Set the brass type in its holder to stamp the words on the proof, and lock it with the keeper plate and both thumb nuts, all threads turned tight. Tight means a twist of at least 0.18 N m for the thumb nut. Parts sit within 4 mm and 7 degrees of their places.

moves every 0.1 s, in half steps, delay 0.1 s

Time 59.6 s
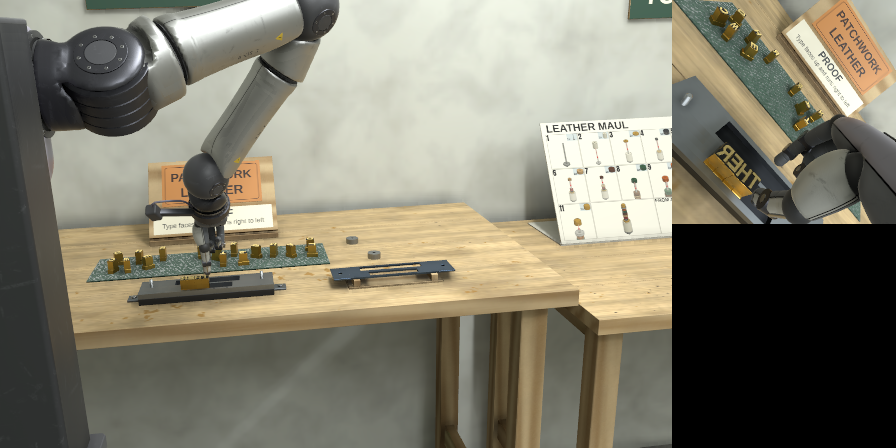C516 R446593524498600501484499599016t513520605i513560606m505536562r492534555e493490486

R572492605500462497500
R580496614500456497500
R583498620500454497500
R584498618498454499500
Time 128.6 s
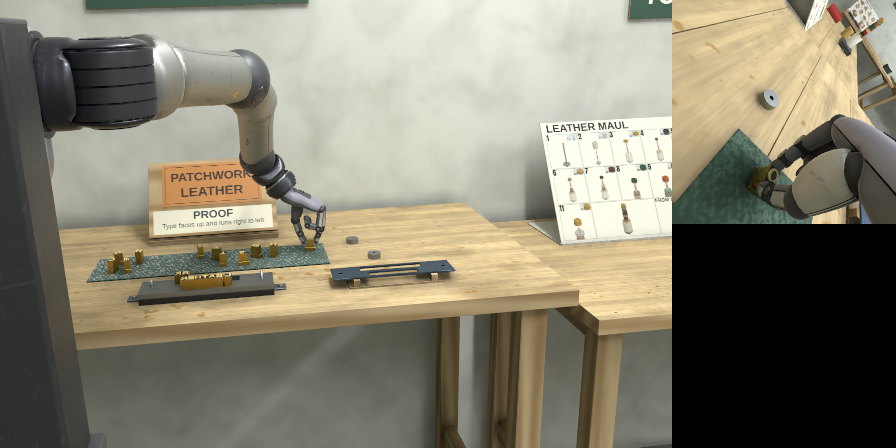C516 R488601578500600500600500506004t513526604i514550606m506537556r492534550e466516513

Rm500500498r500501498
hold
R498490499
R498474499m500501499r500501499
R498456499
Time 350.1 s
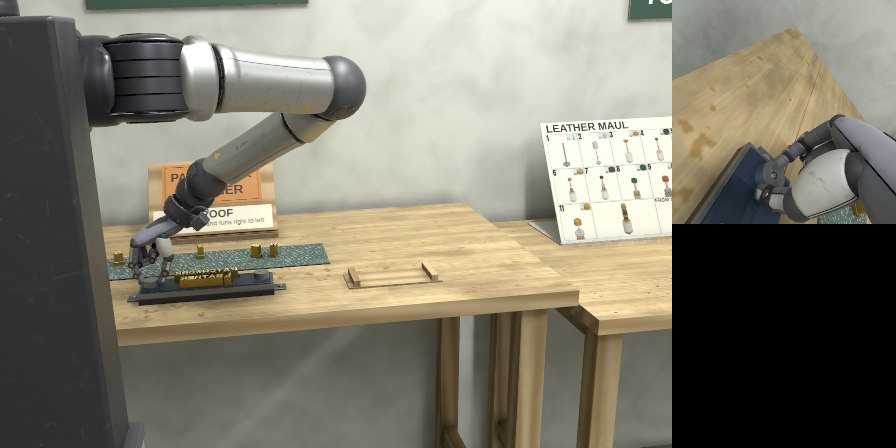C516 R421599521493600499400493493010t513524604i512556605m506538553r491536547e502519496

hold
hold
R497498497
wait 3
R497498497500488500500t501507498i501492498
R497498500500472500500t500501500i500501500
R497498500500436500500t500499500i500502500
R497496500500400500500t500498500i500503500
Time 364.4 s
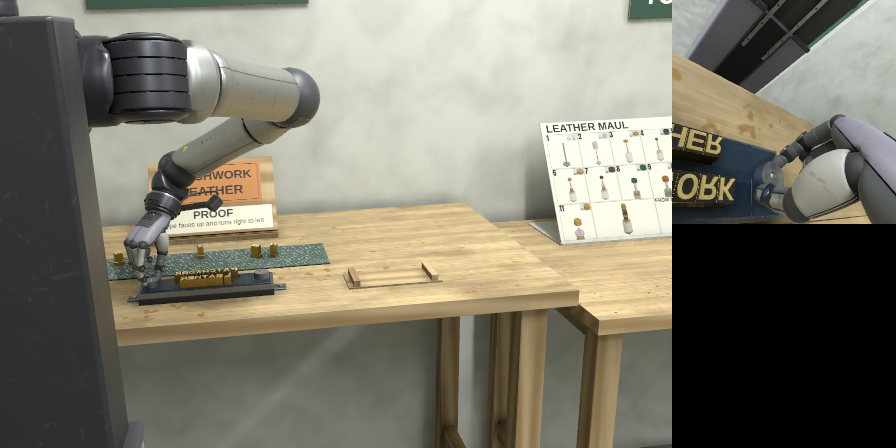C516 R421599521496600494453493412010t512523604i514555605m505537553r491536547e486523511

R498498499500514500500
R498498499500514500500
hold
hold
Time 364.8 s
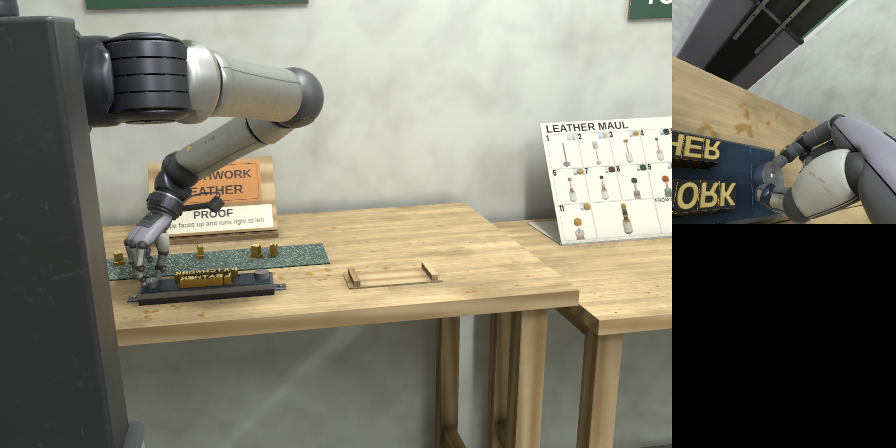C516 R421599521496600494447493416010t512523604i514555605m505537553r491536547e487523510

hold
hold
R498498499500494500500t506517495i501484495
R498498499500486500500t499500500i500499500
R498498499500482500500t500499500i500501500
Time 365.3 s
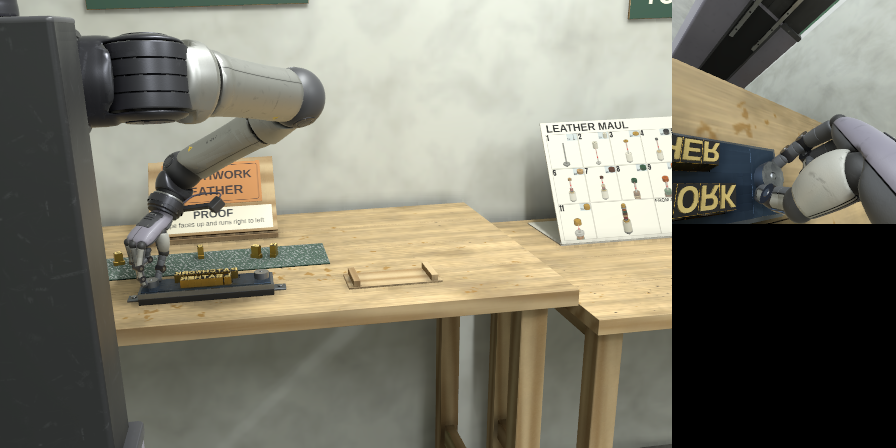C516 R421599521496600494446493416010t512523604i513555605m505537553r491536547e487523510

R498498499501482498500t501498500i501503500
Rt501497500i500503500
R498496499501490498500t501494500i500506500m500499502r500499502
R498490499505480497500i500504500m500500505r500499504
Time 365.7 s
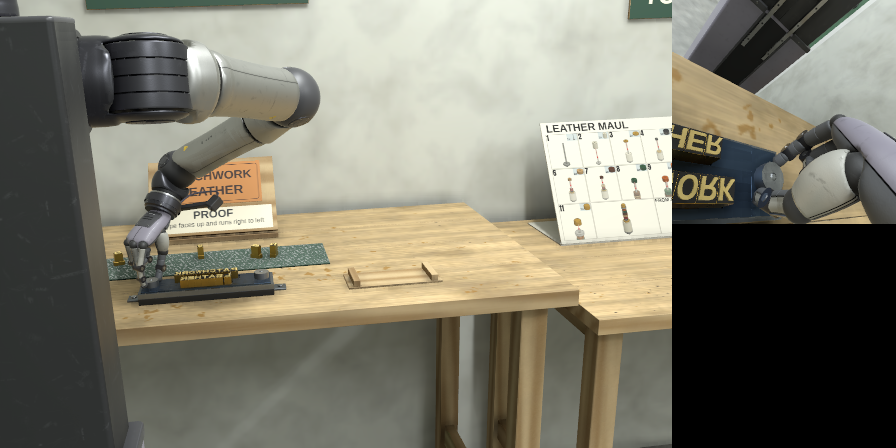C516 R421599521497600494454493411015t512520605i514558606m505537553r491536547e485523512

R497484497512464495500t500498500i499502500m500500506r500499504
R497474497514440496500m500500505r500499505e471488520
R497466497510424498500m500500505r500499504e463488524
R498458499503438500500m500500502r500499504e468486520
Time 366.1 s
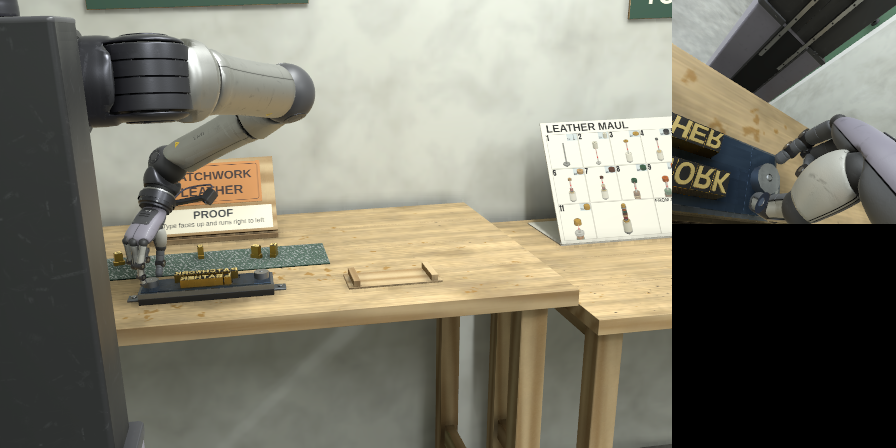C516 R421597521499600498469498405021t512516605i513562606m505537559r492534552e483521514

R498456499500460500500m500500502
R498464499498470499500
R497476500500464500500
R496484502500442500500m500500501
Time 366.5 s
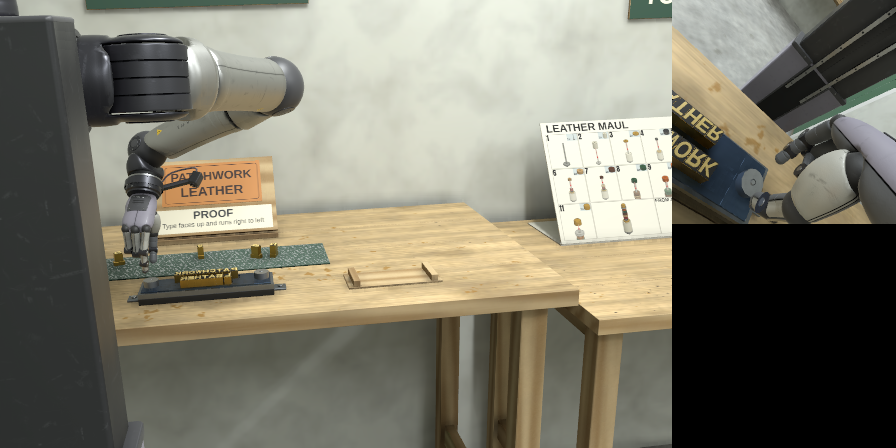C516 R421591521499600500498500400020t512517605i513562606m505536562r492533555e479519516

R497488503501422498500
R497488503501410498500
R497486503501404498500
R497486503500402500500
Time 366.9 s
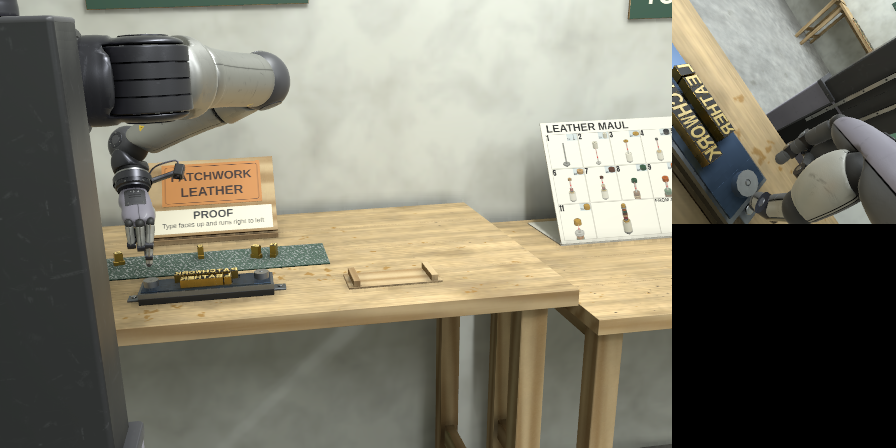C516 R421589522500600500535500406020t512517605i513562606m505536562r492533555e473517519

R497486503500400500500
R497486503498402499500e457466514
R496486505501402498500e457460511
R498486506501402498500e465454508
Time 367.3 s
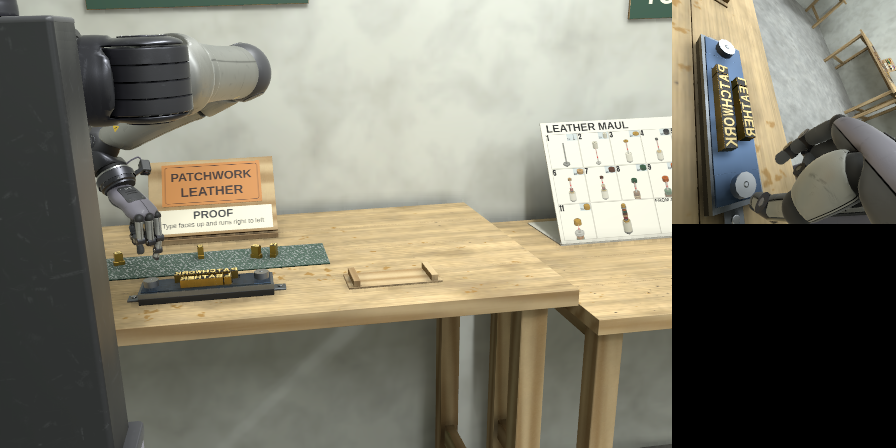C516 R420587523499600500579500439020t512517605i513562606m505536562r492533555e465513522

R499486504501402498500e471446504
R499486504498402499500e473446501
R499486502498402499500e486452499
R497486503500402500500
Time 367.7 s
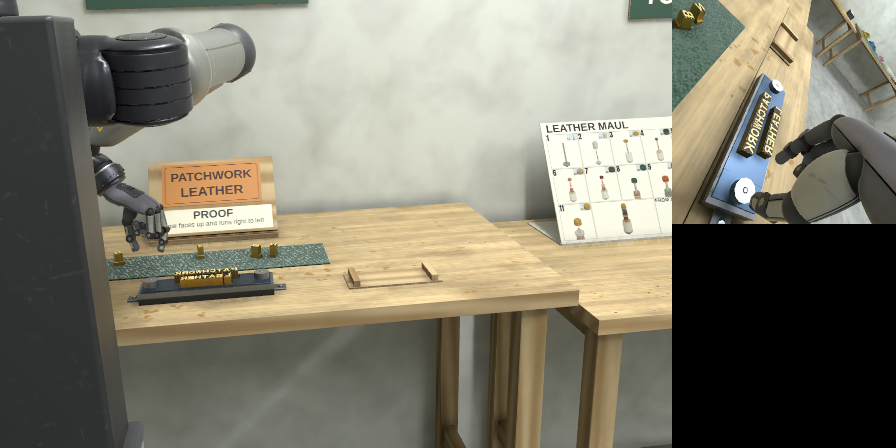C516 R420584524500600500599500489020t512517605i513562606m505536562r492533555e460505523

R497486503500402500500
R497486503500402500500
R499486504500402500500
R497486503500400500500
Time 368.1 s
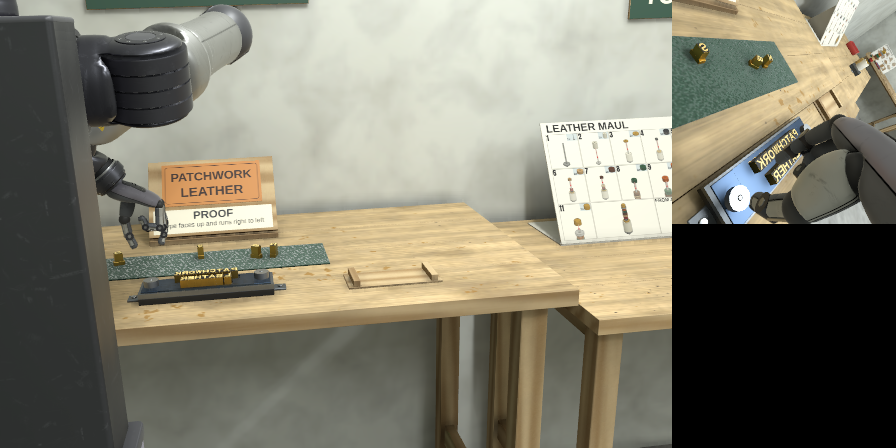C516 R420582525500600500591500542020t512517605i513562606m505536562r492533555e460498522

R497486503500400500500
R497486503500402500500
R497486503501402498500e557464472
R496486507501402498500
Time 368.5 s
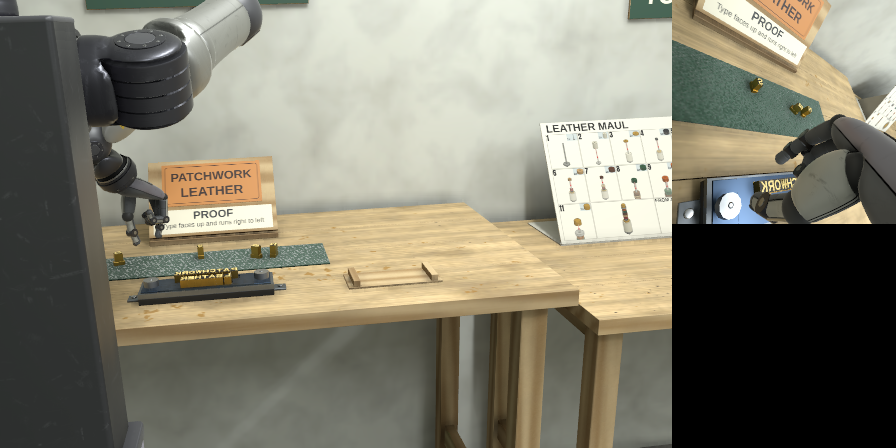C516 R420580526500600500555500584020t512517605i513562606m505536562r492533555e465491519

R496486512500404500500
R496488507500416500500
R499492502500434500500
R500496497500458500500
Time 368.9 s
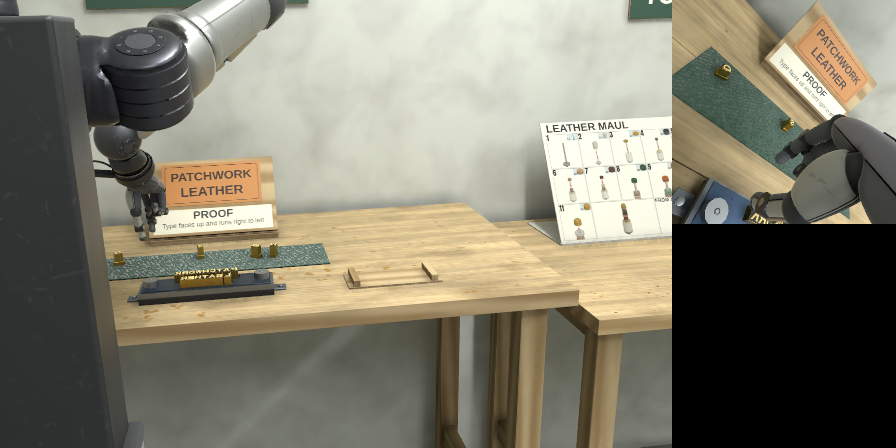C516 R420579527500600500505500600020t512517605i513562606m505536562r492533555e475486513

hold
hold
hold
hold
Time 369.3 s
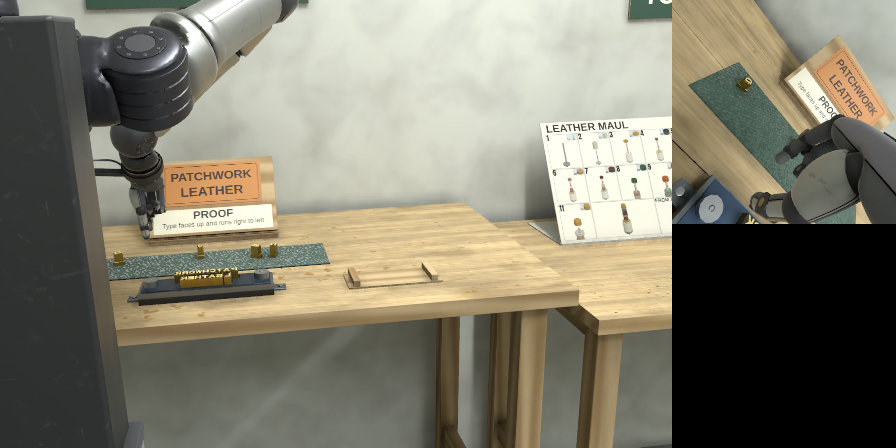C516 R420578527500600500487500599020t512517605i513562606m505536562r492533555e479484510

hold
hold
hold
hold
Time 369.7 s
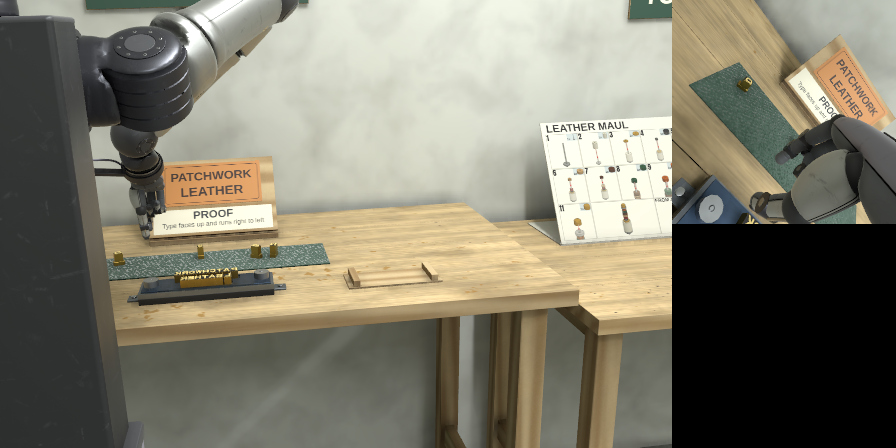C516 R420578527500600500487500599020t512517605i513562606m505536562r492533555e480484510

hold
hold
hold
hold
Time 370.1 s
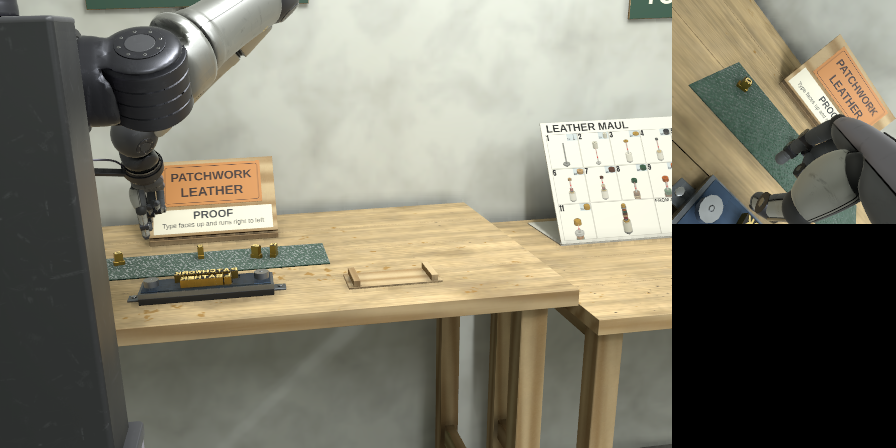C516 R420578527500600500487500599020t512517605i513562606m505536562r492533555e480484510

done
